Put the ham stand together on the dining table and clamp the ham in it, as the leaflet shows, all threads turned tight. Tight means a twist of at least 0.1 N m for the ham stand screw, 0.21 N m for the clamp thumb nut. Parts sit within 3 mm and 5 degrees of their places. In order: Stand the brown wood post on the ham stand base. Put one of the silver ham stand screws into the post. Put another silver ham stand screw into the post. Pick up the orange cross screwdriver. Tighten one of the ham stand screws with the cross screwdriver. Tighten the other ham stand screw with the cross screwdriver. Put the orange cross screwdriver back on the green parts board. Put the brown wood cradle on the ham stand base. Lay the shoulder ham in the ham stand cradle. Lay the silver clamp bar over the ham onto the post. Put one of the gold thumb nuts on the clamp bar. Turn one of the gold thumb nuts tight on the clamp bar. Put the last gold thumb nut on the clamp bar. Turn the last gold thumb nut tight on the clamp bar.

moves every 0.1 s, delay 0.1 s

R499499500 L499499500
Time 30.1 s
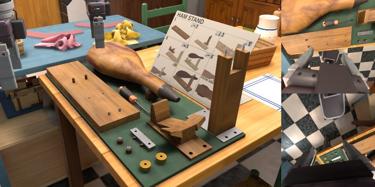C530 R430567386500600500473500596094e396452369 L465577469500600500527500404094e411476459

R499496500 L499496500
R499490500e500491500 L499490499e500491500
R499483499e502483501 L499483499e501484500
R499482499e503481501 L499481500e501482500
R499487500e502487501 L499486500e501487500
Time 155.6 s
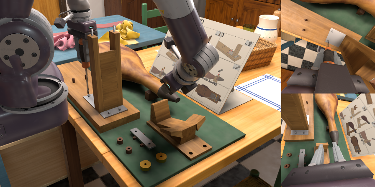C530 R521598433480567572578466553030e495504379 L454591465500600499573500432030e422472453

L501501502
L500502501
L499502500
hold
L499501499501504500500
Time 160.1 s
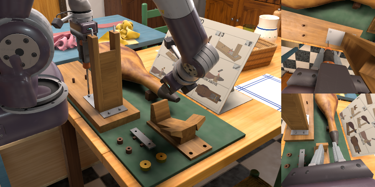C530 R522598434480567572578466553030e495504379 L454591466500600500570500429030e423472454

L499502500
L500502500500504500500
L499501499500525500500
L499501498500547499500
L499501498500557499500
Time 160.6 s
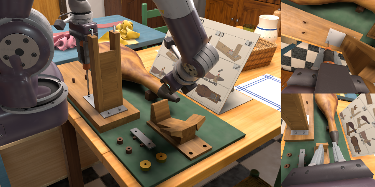C530 R522598433480567572578466553030e495504379 L454592465499600500553500415030e424473454

L499501498500560500500
L499501498500560500500
L499501499500560500500
L498501499500560500500
L498501499500560499500
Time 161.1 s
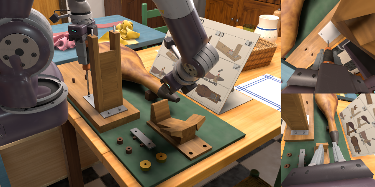C530 R521598433480567572578466553030e495504379 L454592465499600500438499421030e424473454

L497501499500560499500
L498501499500560500500
L498501500501560500500
L497501500500560499500
L497501501500560499500
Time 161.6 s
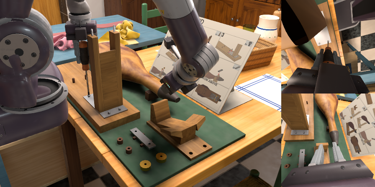C530 R522598433480567572578466553030e495504379 L453592464500600500401500510030e423473454

L498501501500556500500
L499501500501535500500
L499501500501513500500
hold
hold
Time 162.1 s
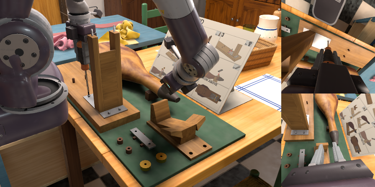C530 R522598433480567572578466553030e495504379 L453592465500600500427500569030e423473454

L499497500500500499500
L499494500500496499500
L499495500500478500500
L500498499500459500500
L500499499500450500500
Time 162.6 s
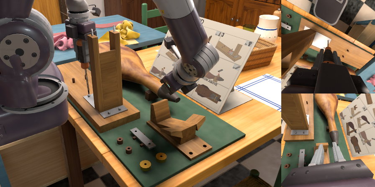C530 R521598434480567572578466553030e495504379 L453591465500600500409500542030e422472453

L500499499500448500500
L500499499500449500500
L501499500500449500500
L501499500500448500500
L500499500500448500500
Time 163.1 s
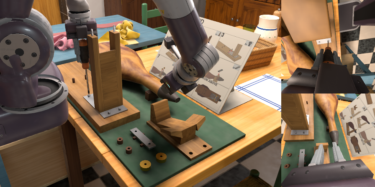C530 R522598434480567572578466553030e495504379 L454591465500600500410500457030e423472453

L499499500500448500500
L499499501500448500500
L500499501500448500500
L500500501500448500500
L499500501500449500500
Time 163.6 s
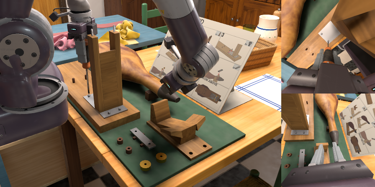C530 R521598434480567572578466553030e495504379 L454591465500600500486500401030e423472453

L499500501500448500500
L499500501500449500500
L498500500500452500500
L498501500500470500500
L499501500500489499500
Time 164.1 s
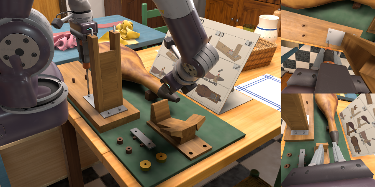C530 R521598433480567572578466553030e495504379 L454592466499600500570500429030e424472454

L499501500
L499501500500504500500
L499502499500525500500
L500502499500547500500
L500501498500557500500
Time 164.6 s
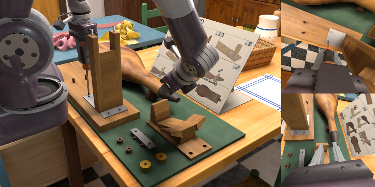C530 R521598433480567572578466553030e495504379 L454593465500600500554500416030e424473454

L499501498500560500500
L499501498500560499500
L498500499500559499500
L498500499500560500500
L498500499501560500500
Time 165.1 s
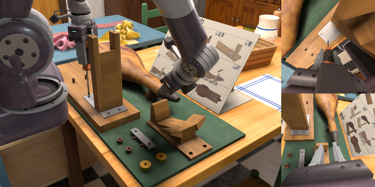C530 R521598433480567572578466553030e495504379 L454593465500600500448500415030e424473454

L498500499501560500500
L498500500500559500500
L497500500500559500500
L497500500500559499500
L498500501500560499500
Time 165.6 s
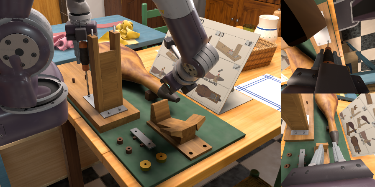C530 R521598434480567572578466553030e495504379 L453593464500600500402500521030e424473454

L498500501500556500500
L499500500501534500500
L499500500501512499500
hold
hold
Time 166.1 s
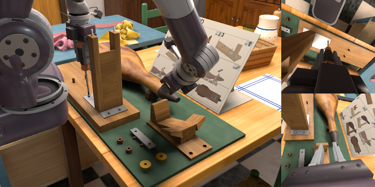C530 R522598433480567572578466553030e495504379 L453593465500600500427500569030e424473454

L499497500
L499494500500496500500
L500494500500478500500
L500497499500459500500
L500499499501450500500
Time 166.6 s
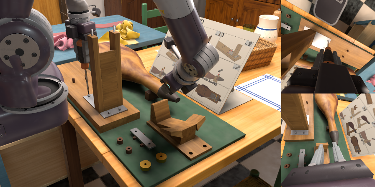C530 R522598434480567572578466553030e495504379 L453591465500600500414500550030e422472453

L500499499500449500500
L501499499500448500500
L501499500500448500500
L500499500500449500500
L499499500500449500500
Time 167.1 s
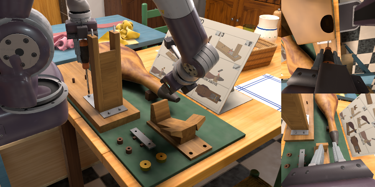C530 R522598434480567572578466553030e495504379 L454591465500600500410500457030e423472453

L500500500500448500500
L500500500500448500500
L499499501500448500500
L499499501500448500500
L499500501500448500500
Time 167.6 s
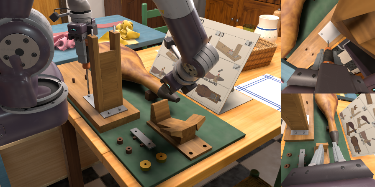C530 R522598434480567572578466553030e495504379 L454591465500600500496500400030e423472454

L499500501500448500500
L499500501500448500500
L499500501500452500500
L498501500500470499500
L499501500
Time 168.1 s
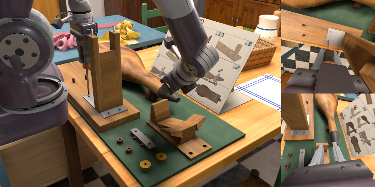C530 R522598434480567572578466553030e495504379 L454592466500600500572500431030e424472454

L499501500
L499501500500504500500
L500502499500524500500
L500501499500547500500
L500501498500558500500
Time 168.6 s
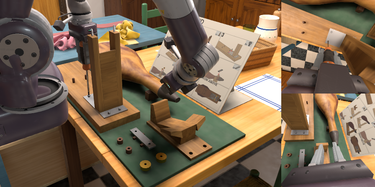C530 R522598433480567572578466553030e495504379 L454593465499600500554500416030e425473454

L499501498500560499500
L499501498500560499500
L499501499500560500500
L499501499500560500500
L498501499500560499500
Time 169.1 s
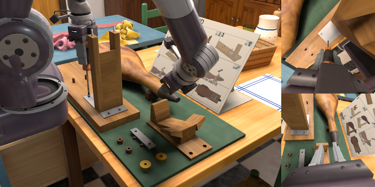C530 R521598433480567572578466553030e495504379 L454593465499600500439499421030e425473454

L497501499500560499500
L498501499500560499500
L498501499501560500500
L498501500500561499500
L497501501500560499500
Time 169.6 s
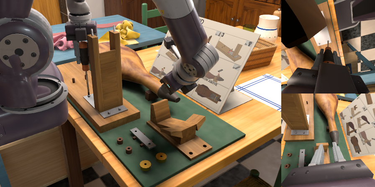C530 R521598433480567572578466553030e495504379 L453593464500600500402500521030e424473454

L498501501500556499500
L499501500501535500500
L499501500501513500500
hold
hold
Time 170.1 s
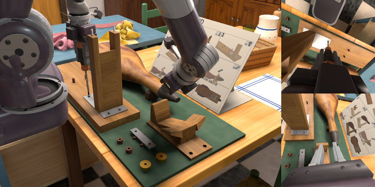C530 R522598433480567572578466553030e495504379 L453593465500600500427500568030e424473454

L499497500500500499500
L499494500500496499500
L500494500500475500500
L500497499500453500500
L500499499500443500500
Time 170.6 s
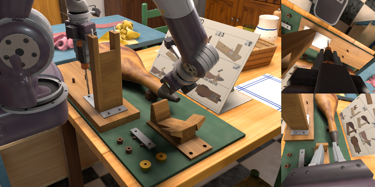C530 R522598434480567572578466553030e495504379 L453591465500600500407500537030e423472453

L500499499500441500500
L501499499500441500500
L501499500500441500500
L500499500500441500500
L500499500500441500500
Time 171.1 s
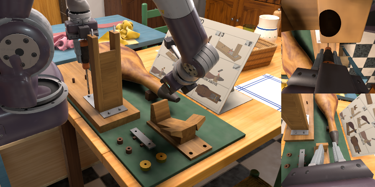C530 R522598434480567572578466553030e495504379 L454591465500600500426500433030e423472453

L500500501500440500500
L499500501500441500500
L499500501500441500500
L499500501500441500500
L498500501500441500500
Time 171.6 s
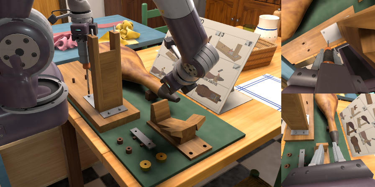C530 R522598434480567572578466553030e495504379 L454592465500600500517500401030e424472454

L498500501500445500500
L499501501500465500500
hold
L499501500500498499500
L499501499500504499500
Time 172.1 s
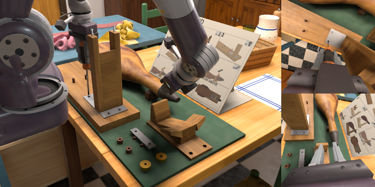C530 R522598434480567572578466553030e495504379 L454592466500600500573500432030e424473454

L499502499500525500500
L500501499500547500500
L500501499500557500500
L499501498500559500500
L499501498500560500500
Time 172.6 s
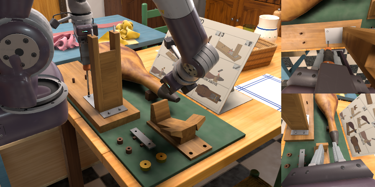C530 R522598433480567572578466553030e495504379 L454593465499600500512500401030e425473454

L498501499500560500500
L498501499500560500500
L498501499500560499500
L498501499500560499500
L498501499501560500500
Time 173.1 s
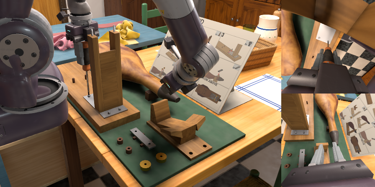C530 R521598433480567572578466553030e495504379 L454593464500600500410500456030e425473454

L498501500501559500500
L497501500500559499500
L497501501500559499500
L498501501500556499500
L499501501500535500500
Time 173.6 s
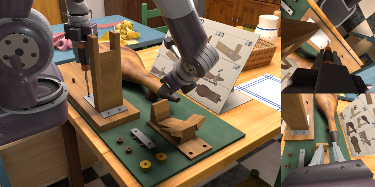C530 R521598434480567572578466553030e495504379 L453593465500600500414500552030e424473454

L499501500501512500500
hold
hold
L499497500
L499494500500496500500
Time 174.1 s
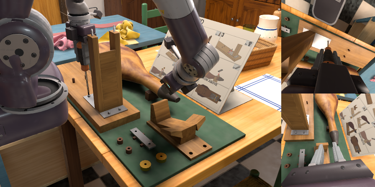C530 R521598433480567572578466553030e495504379 L453593464500600500427500568030e424472454

L500494500500475500500
L500497499500453500500
L500499499500443500500
L501500499500441500500
L501499500500441500500
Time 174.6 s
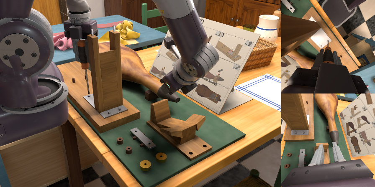C530 R522598434480567572578466553030e495504379 L453591464500600500400500493030e423472453

L500499500500441500500
L500499500500441500500
L500499500500441500500
L500500501500441500500
L499500501500441500500
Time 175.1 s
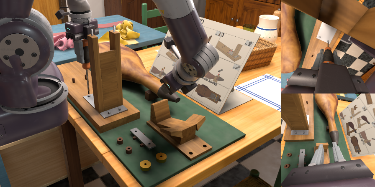C530 R521598433480567572578466553030e495504379 L454591465500600500452500412030e424472454

L499500501500441500500
L499500501500441500500
L499500501500441500500
L499500501500444500500
L498500501500465500500
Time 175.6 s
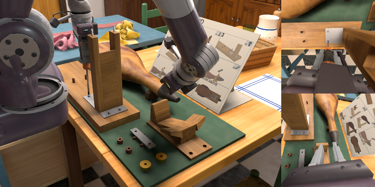C530 R521598433480567572578466553030e495504379 L454592465499600500557500418030e424472454

L499501500
L499502500
L499502500500504500500
L499501499500524500500
L500501499500547500500
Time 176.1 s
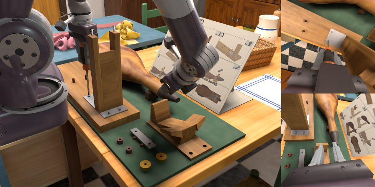C530 R522598433480567572578466553030e495504379 L454593466499600500568500426030e425473455

L499501498500557500500
L499501498500559499500
L499501498500560499500
L499501499500560500500
L498501499500560500500
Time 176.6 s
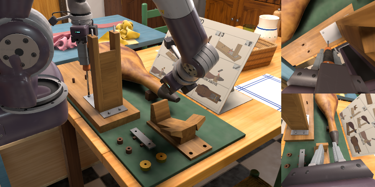C530 R521598433480567572578466553030e495504379 L454593465500600500468500405030e425473454

L498501499500559500500
L498501499500560500500
L497501499500561499500
L497501500500560499500
L498501500500560499500
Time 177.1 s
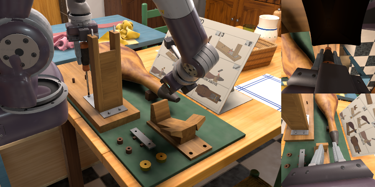C530 R521598433480567572578466553030e495504379 L453593464500600500401500488030e424473454

L498501500501559500500
L498501500501555499500
L498501501500535499500
L499501501500513500500
hold
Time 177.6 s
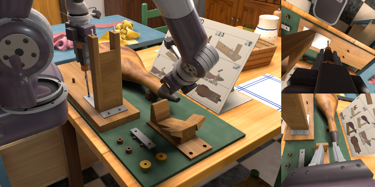C530 R521598433480567572578466553030e495504379 L453593465500600500427500568030e424473454

hold
L499497500
L499494500500496499500
L500494500500475500500
L500497499500453500500
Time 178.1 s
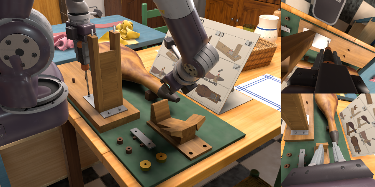C530 R522598434480567572578466553030e495504379 L453592465500600500422500563030e423472454

L500499499500443500500
L500499499500441500500
L501499499500440500500
L501499500500441500500
L500500500500442500500
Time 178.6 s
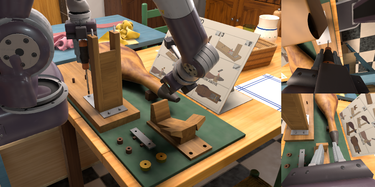C530 R522598434480567572578466553030e495504379 L454591465500600500413500451030e423472453

L500500501500441500500
L500499501500441500500
L499499501500441500500
L499500501500441500500
L499500501500441500500
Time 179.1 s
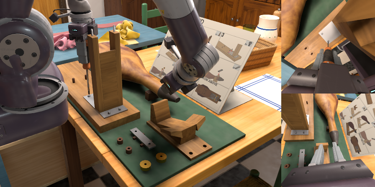C530 R521598433480567572578466553030e495504379 L454592465500600500506500400030e424472454

L499500501500441500500
L498500501500445500500
L498501501500465500500
L499501500
L499501500
